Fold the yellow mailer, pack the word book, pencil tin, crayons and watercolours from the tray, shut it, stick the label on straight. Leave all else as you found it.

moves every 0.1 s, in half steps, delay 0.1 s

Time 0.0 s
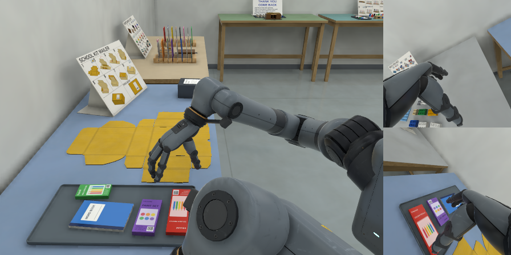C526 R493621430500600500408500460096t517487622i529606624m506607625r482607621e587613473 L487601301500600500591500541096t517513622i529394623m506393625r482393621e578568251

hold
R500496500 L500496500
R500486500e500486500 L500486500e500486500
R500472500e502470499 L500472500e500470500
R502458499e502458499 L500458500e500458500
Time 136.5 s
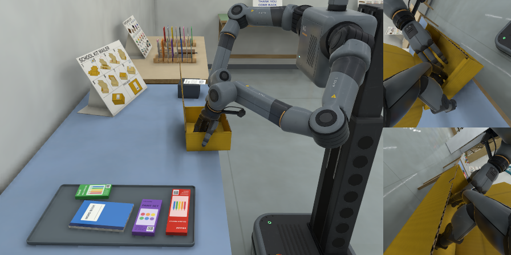C526 R519650552462592496499495400094t518493623i528599625m506607625r482607621e556550643 L512644515468592477508478403045t517483623i527419624m506423624r485424621e593596445

L498508501t500497500r500505500
L498506501t500497500r500505500
Ri500496501 Lt500497500r500505500
Lt500497500r500505500
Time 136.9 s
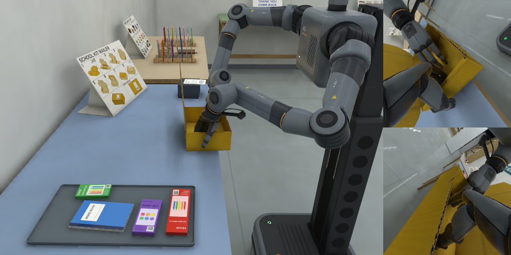C526 R519650552462592495499495400094t518492623i528598626m506607625r482607621e557551643 L513646516467592478508479402042t517479623i527420624m506422624r485430621e594596445

Ri500497501 Lt500497500r500499500
Ri500498500 Lt500497500r500499500
Lt500497500
Ri500499500 Lt500497500
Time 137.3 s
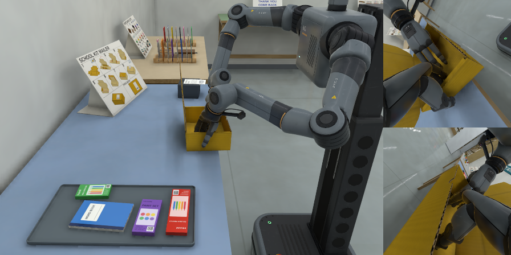C526 R519650552462592496499495400094t518492623i528598626m506607625r482607621e556551643 L513646516467592478508479402038t517476623i527420624m506422624r485431621e594597445

Ri500497501 Lt500497500
Ri500496501 Lt500497500
Ri500498501 Lt500497500
Ri500499500
Lt500498500
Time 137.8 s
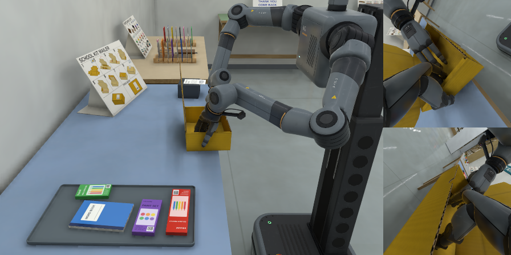C526 R519650552462592496499495400094t518492623i528598626m506607625r482607621e556551643 L513646516467592478508479402034t517471623i527419624m506422624r485431621e594597445

Ri500501499 Lt500498500
Ri500504499 L497500499502500499500t499500500
Ri501506498 L497500499504500500500t500493498i500505500m500502500r500496500
Ri501507498 L498500497507500500500t502483494i499511499m500505499
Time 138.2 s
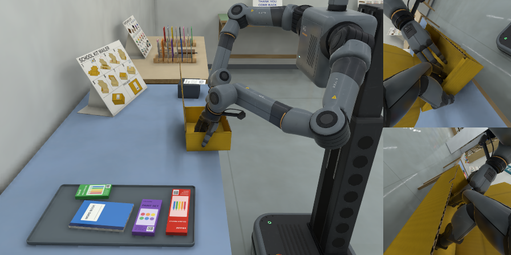C526 R519650552462592496499495400093t517492623i528597626m506607625r482607621e556550643 L513646516467592478508480402033t517471624i527419624m506422624r485430621e594596445

Ri501508497 L498498497510500501500t503474490i499517498m500508499
Ri501509497 L499494498512500500500t503477491
Ri501508497 L500492500513500501500t503478491i499515497m500506498r500505499
L498492501514500503500t503479492m500507498
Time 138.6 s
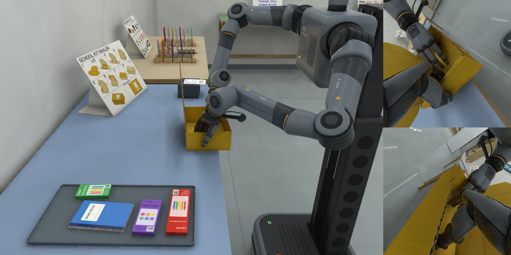C526 R519650552462592497498496400096t517492623i529602625m506607625r482607621e556549642 L513645514467593485508487401022t517464622i526425624m506426624r485427621e596596443

Ri501506498 L498492501514500500500
L499492498514500500500i499514497r500503499
L498492497514500500500t503479491i499514497m500507498
L498492497513500501500
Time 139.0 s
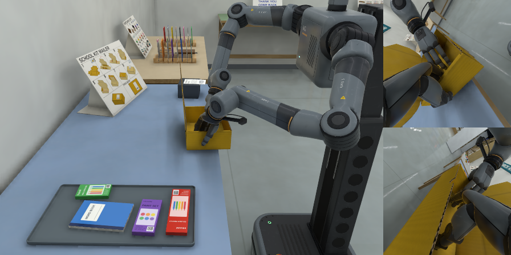C526 R518650552462592497498496400096t518492623i529608623m506607625r482607621e556549642 L513644514466594495508497400019t517462622i526426624m506428624r485430621e600596441

Ri500501500 L498492497513500501500
Ri500499500 L498492497513500501500
L498494497511500502500
Ri500498500 L498496497
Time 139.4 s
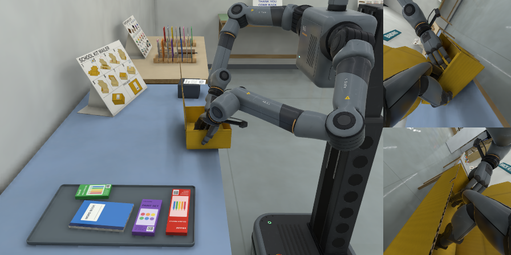C526 R518650552462592496498495400096t518492623i529609622m506607625r482607621e556550643 L513643514466594504507507401017t517462622i526428624m506428624r485429621e602595440

L498494497503498501500
Ri500499500
hold
Ri500499500 Lt503481492i499513497m500508498
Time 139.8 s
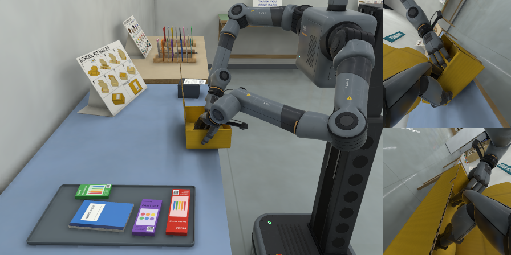C526 R518650552462592495498494400096t518491622i529607623m506607625r482607621e557550643 L513643514465594507508510401017t517461621i526428624m506428624r485429621e603595440

hold
hold
Ri500498501
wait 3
Ri500497501 L498494497504500500500
L497492495508500502500
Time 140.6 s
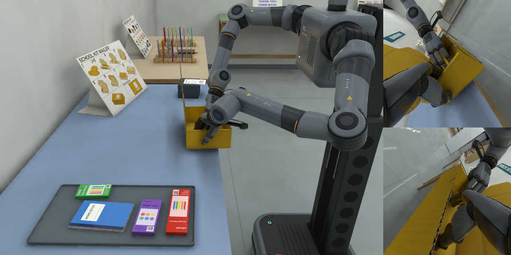C526 R519650552462592495499494400096t518491622i529608623m506607625r482607621e557551643 L513643514465594507508510401017t517461622i526428624m506428624r485429621e603595440

Ri500496502 L498488494510498501500
Rt504500500 L500488496510498501500
Ri499495502 L498488497511500502500m500508497r500505499
Ri499495502 L497488495511500502500
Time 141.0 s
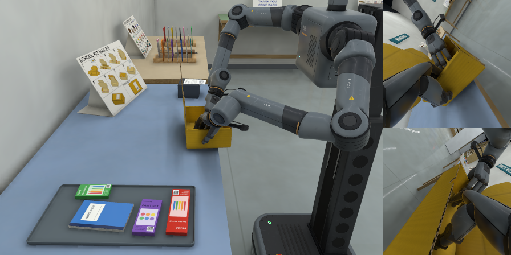C526 R519650552462592494499494400096t518491622i529608623m506607625r482607621e557551644 L513642514465593513508516402015t517461621i526430624m506429624r485429621e605595439

L497488495510498501500
Ri499494502 L498488497507498500500
Rt504501500 L498488497506500501500
Ri499493503
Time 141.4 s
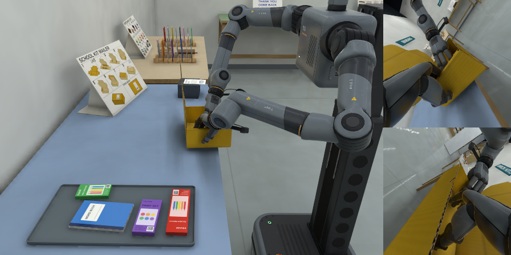C526 R519649552462592494499493400096t518491622i529608623m506607625r482607621e558552645 L513641514465592518507522403014t517461621i526431624m506430624r485429621e606596439

Lt502482493m500507498r500505499
Ri499494502 Lr500505499
Li500509498r500505499
Ri500499500 Lt502483493i500509498m500507498r500505499
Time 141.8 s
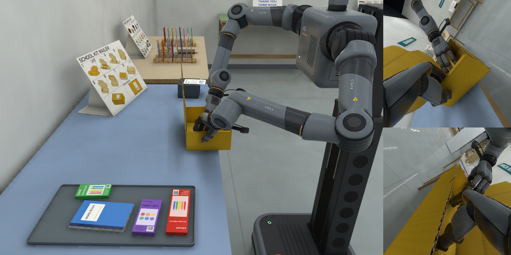C526 R519650552462592496499495400096t517491622i529602625m506607625r482607621e556550643 L513640513464591520507524403010t517459621i525433623m506432623r485431621e607596439

hold
Ri500501500 Lt502482493
Li500509498m500507498
Ri500502499 Lt503481492r500505499
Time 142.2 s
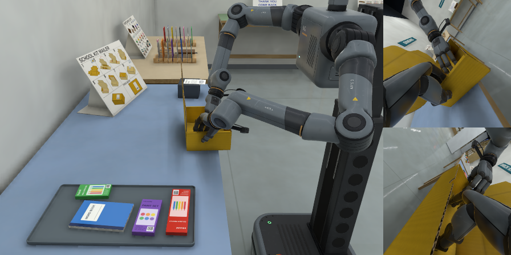C526 R519650552462592496499496400096t517491622i529603625m506607625r482607621e556550642 L513640513464591520507524403010t517459622i525433624m506432623r485432621e607596439

Ri500502499 Li500510497m500508498
Rt505501501i500502499 Lt503480492
Ri500503499 Lt502485494i500508498m500506498r500504499
Ri500504499 L499504506487498499500t501495498i500502499m500502499r500501500
L499508510475500497500t500501500i500499500m500499500r500499500
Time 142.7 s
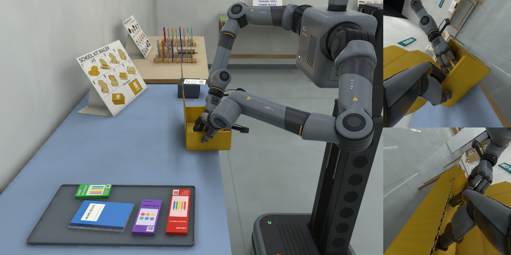C526 R519650552462592497499496400096t517491622i529604624m506607625r482607621e556549642 L513641513464592519507523403010t517459622i525433624m506433624r486432621e607596439

Ri500504499 L500512512472500497500i500498500m500498500r500498500
Rt506501500 L499518513470500498500t500501499i500498500m500497500r500497500
L499518513469500496500t500501499i500498500m500497500r500497500
Ri500501500 L498516511472500497500i500498500m500497500
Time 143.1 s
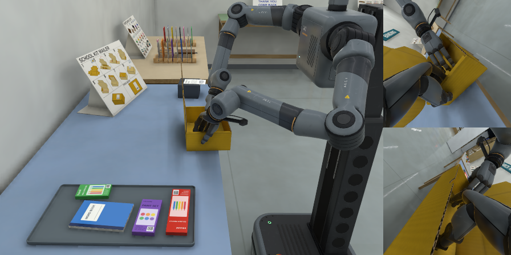C526 R519650552462592497499496400096t517492622i529607623m506607625r482607621e556549642 L512642514465594498507501400018t516464623i526430624m506430624r485430621e601594440

L498510508482500497500m500499500r500500499
L499506503t501497499m500501500r500502500
Ri500499501 Lt502496499m500503500r500503500
Lm500504500
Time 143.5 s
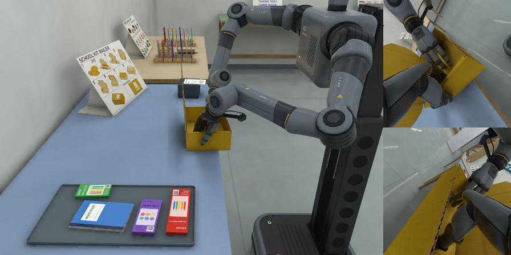C526 R519651552462592497498497400096t517492622i529608623m506607625r482607621e556549641 L512644515467594488508490401021t515466622i526428624m506429624r485430621e597595442

Lt502496499m500504500
Lt502495499
L499502503i500501500m500503499
Lt502494499m500503499
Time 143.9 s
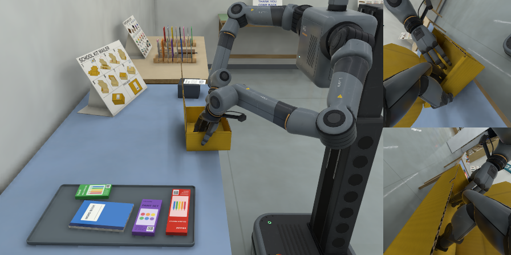C526 R519651552462592497499496400096t517491622i529606624m506607625r482607621e556549642 L512644515467594488508490401020t516466622i526428624m506431624r485432621e597595442

Lm500504499
Rt506501501 Lt502498500i500498501m500501500
L498504504493500500500t501503501i500503501m500499501r500504500
L499510506486500500500t500504501
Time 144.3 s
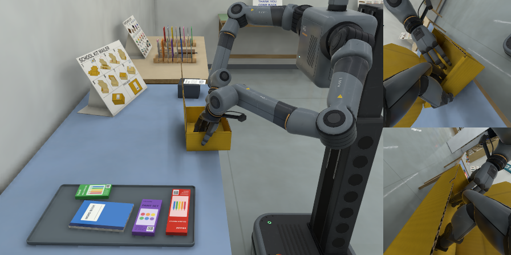C526 R519650552462592497499496400096t517491622i529606624m506607625r482607621e556549642 L512644515467594488508489401020t517467623i526427625m506432624r486432621e597595442

L499512506485500498500i499506500r500504500
L496508505487500499500t501493498i500503499m500502499
Lt502481494i499508498m500505498
L497506499t503471488i499512496m500508497
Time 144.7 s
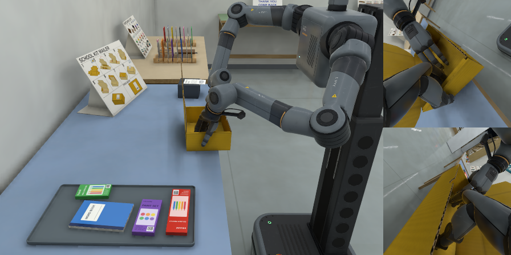C526 R519650552462592497499496400096t517492623i529605624m506607625r482607621e556549642 L512645516467592478507480402021t517469624i526431625m506432624r486436621e593595444

Lt503471488i499513496
Ri500502499 L498504501i499513496
Lt504475490
Lm500506498
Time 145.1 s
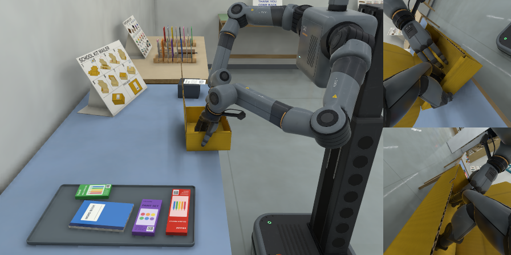C526 R519651552462592497499496400096t517491622i529604624m506607625r482607621e556549642 L512646515467592478508480402014t516464622i525433624m506434623r486436621e594595444

Rt506501500
Ri500504498
L498500504503500501500
Ri501505498 L499500503507500500500
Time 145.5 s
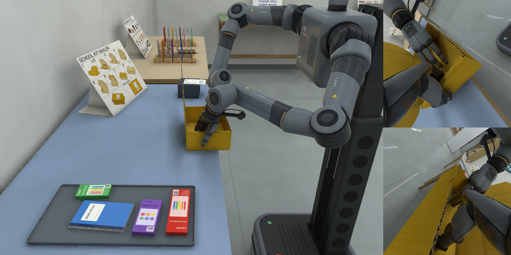C526 R519651552462592497499496400096t518490622i529604624m506607625r482607621e556549642 L512646515467592478508480402011t516463622i525434623m506435623r486436621e594595444

L499498503512500500500i499512497m500506498r500501500
Ri501505498 L498494501514500500500t504479491
L498492501514500500500m500506498
Rt505502501i501505498 L498492501515500502500t504481492m500506498r500502500
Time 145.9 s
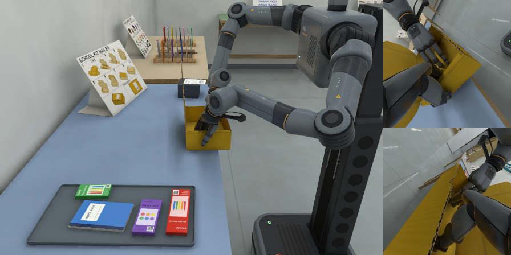C526 R518651553462593497498497400096t518489622i529605624m506607625r482607621e556549642 L512645514467593486508488401005t517459621i525438623m506437623r486437621e596595442

Rt504502501 L500492500515500502500r500504499
L499490498515500502500t504481492i499509497m500507498
L497490499515500502500i499510497r500505498
Ri500502499 L496490498514500503500
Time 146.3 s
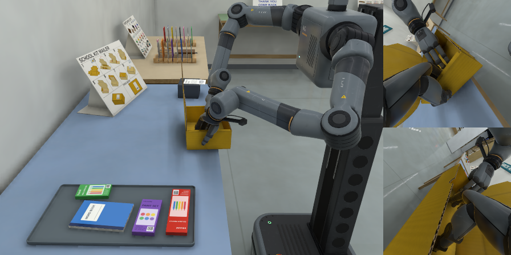C526 R519650552462592497498496400096t518489622i529608623m506607625r482607621e556549642 L513644514467594496508499400004t517458621i525438623m506437623r486436621e599595441

Rt503502500 L498490497514500503500t504481492m500508497
Ri500501499 L497490495513498501500
L497492495510498501500i499510497
L498494497
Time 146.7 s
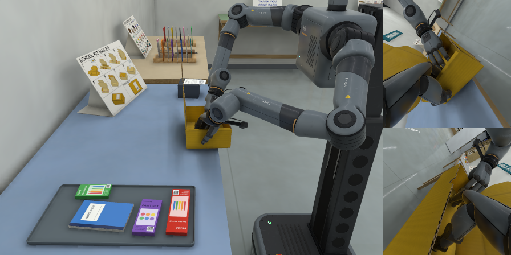C526 R518650552462592496498495400096t518489622i529608623m506607625r482607621e557550643 L513643514466594505507508401004t517458621i525438624m506437624r486435621e602594439

Rt502502501i500500499 L498494497504498502500m500510496
R503516501
hold
R502516503i500500499
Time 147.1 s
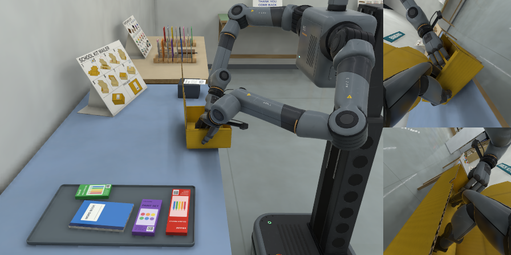C526 R519650552462592495498494400096t518489622i529607623m506607625r482607621e557551643 L513643514465594507508510401004t517458621i525438624m506437624r486435621e603594439

R503516505
hold
Ri500501499
Ri500501499
Rt503503501i500501499
Ri500501499
Rt502502500i500501499 L497496499499500503500
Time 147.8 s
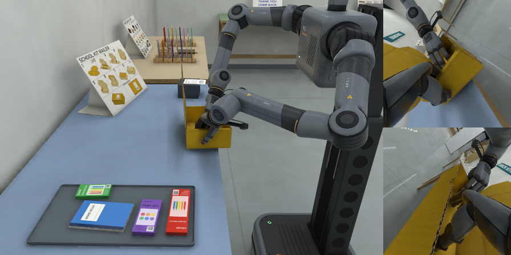C526 R519650552462592495498494400096t517490622i529607623m506607625r482607621e557551643 L513643514465594507508510401004t517458621i525438624m506437624r486435621e603594439

Ri500502499 L496498500495500515500
L494498502491498527500
Rt503503501 L492500503488498534500m500511495r501508497
Ri500502499 L491502501489498535500
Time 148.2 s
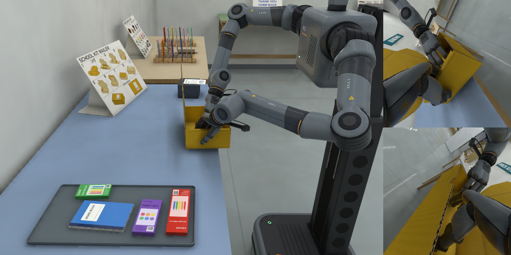C526 R518650552462592496497494400096t517490622i529608623m506607625r482607621e556550643 L512643514454589502506506400004t517458621i525438624m506437624r486435621e605595439

L491502501489498535500
Ri500502498 L491502501488496536500
L492504498488496536500
Ri500503498 L492504498488498534500
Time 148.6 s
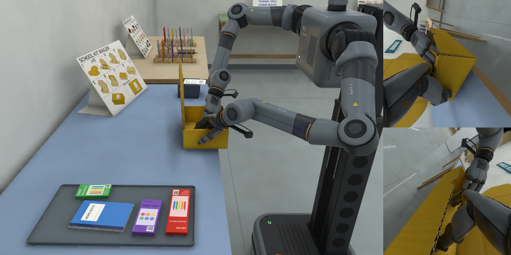C526 R518650552462592496497495400096t517490622i529607623m506607625r482607621e556550643 L510644514433574494507498400004t518458622i525438624m506437624r486436621e612600441

L494502499492498521500t502481492
L496500498496498509500
hold
Rt505502501
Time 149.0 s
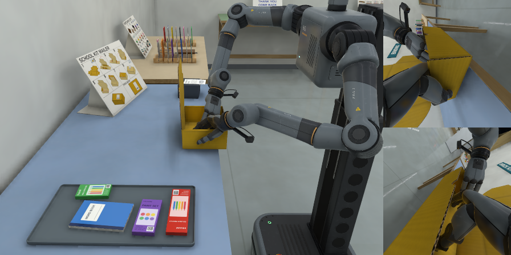C526 R518650552462592496498495400096t516490622i529608623m506607625r482607621e556550642 L509644514425565491507494400004t518458622i525438624m506437624r486437621e618605445

Ri500503498
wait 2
Ri500503498 Lt501481492
Rt506501500
Ri500504498 Lt500482492
L498504497t500486494i500507498m500510495r500505498
Rt506502501 L498510497t499490496i500505499m500509496
L498514497t499492497i500503499m500508496
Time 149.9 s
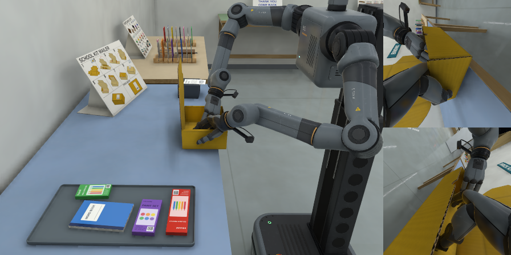C526 R518650553462592497498495400096t517491622i529608623m506607625r482607621e556550642 L509644514424565491507494400004t518459622i525438624m506437624r486437621e618605445

L498516497t499493498m500507497r500504498
Rt507502501i500503498 L498512497t499493498i500502500
Lt500494498r500503499
Ri500502499 Li500502500m500506497r500502499
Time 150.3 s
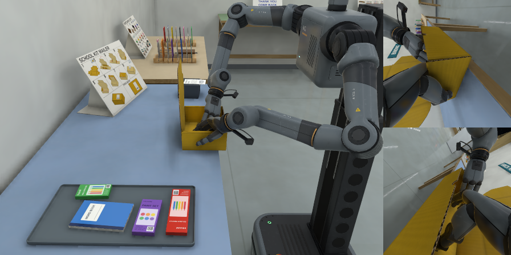C526 R518651552462592497499496400096t516491622i529608623m506607625r482607621e556549642 L509646514424564491508495400005t516460623i525438624m506438624r486437620e618606446

L500510496m500507497
Rt508501500
Ri500503498 Lr500502499
hold
Rt508500500
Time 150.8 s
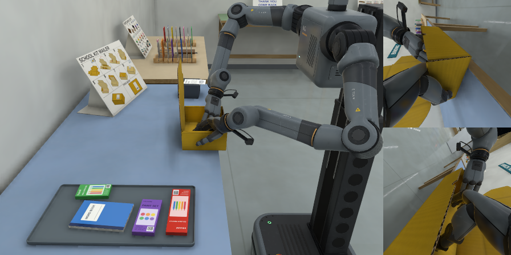C526 R518651553462592497499496400096t516491622i529607623m506607625r482607621e556549642 L509646514424564491508495400006t516460623i525437624m506438624r486437620e618606446

Lr500501500
Rt509500500
L500512496
Ri500504498 L500516496
L501520497
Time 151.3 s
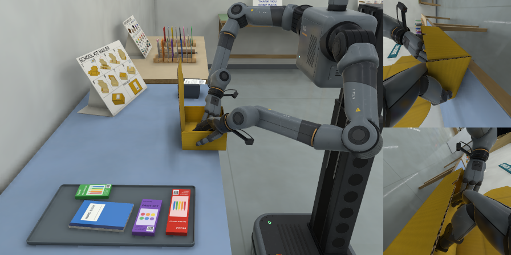C526 R518651553462592497499496400096t517490622i529607623m506607625r482607621e556549642 L508646514424564491508495400006t516460622i525437624m506437624r486437620e618606446

hold
L500518496
hold
hold
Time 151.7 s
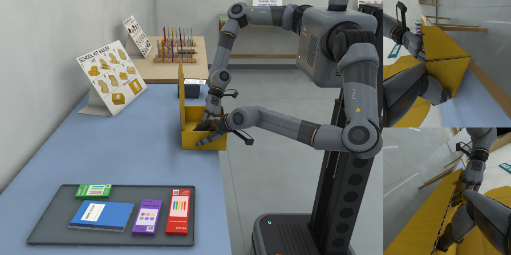C526 R518651553462592497499496400096t517490622i529607623m506607625r482607621e556549642 L508646514424564491508495400006t516460623i525438624m506438624r486437620e618606446

hold
Ri500504498
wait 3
Lt502494498
Ri501505498
hold
Ri500504498
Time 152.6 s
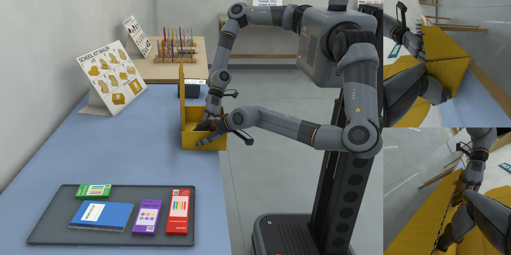C526 R519651553462592497499496400096t518490622i529608623m506607625r482607621e556549642 L508646514424564491508495400006t516460623i525438624m506438624r486437620e618606446

Ri500497501
Rt506501500i499495502
hold
hold
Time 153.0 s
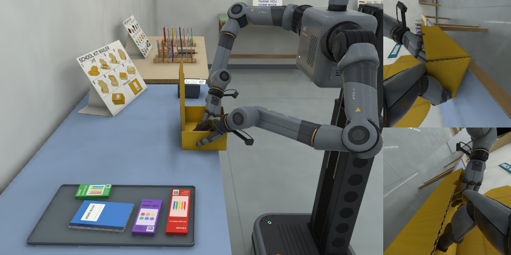C526 R519651553462592497499496400096t518490622i529609622m506607625r482607621e556549642 L508646514424564491508495400006t516460622i525438624m506438624r486437620e618606446

Ri500498501
Rt506501501i500497501
hold
Rt505501501
hold
